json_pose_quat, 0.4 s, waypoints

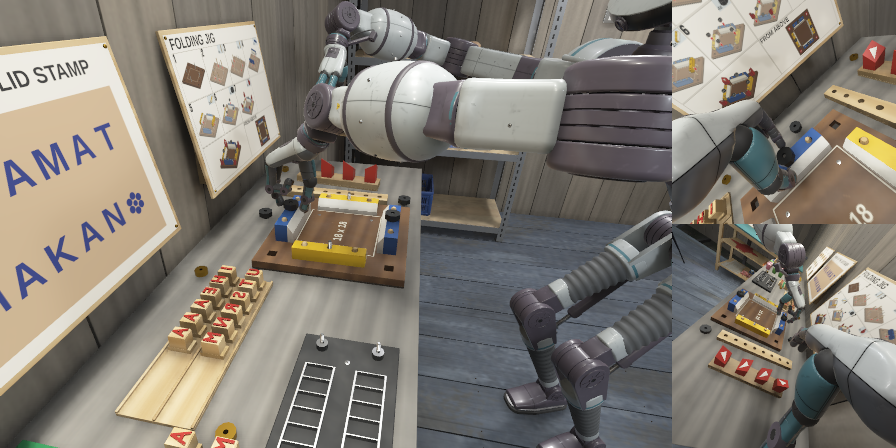R 716 -461 210, 0 1 -100, 49 87 1, 119, tips 22 -35 139, 30 150 140, 6 151 141. L 867 -99 84, -1 1 -100, -81 58 1, 26, tips 22 -26 153, 22 -90 154, 9 -54 93. Camera 893 695 479, -14 -86 -50, -99 15 1
{"right": {"position": [0.716, -0.461, 0.210], "rotation": [0.000, 0.252, 0.968, 0.004], "gripper": 0.119, "thumb": [0.022, -0.035, 0.139], "index": [0.030, 0.150, 0.140], "middle": [0.006, 0.151, 0.141]}, "left": {"position": [0.867, -0.099, 0.084], "rotation": [0.001, 0.457, -0.889, -0.004], "gripper": 0.026, "thumb": [0.022, -0.026, 0.153], "index": [0.022, -0.090, 0.154], "middle": [0.009, -0.054, 0.093]}}

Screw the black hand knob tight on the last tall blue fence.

{"right": {"thumb": [0.021, -0.035, 0.139], "index": [0.030, 0.149, 0.139]}, "left": {"position": [0.866, -0.101, 0.084], "gripper": 0.023, "thumb": [0.022, -0.029, 0.153], "index": [0.022, -0.088, 0.154]}}
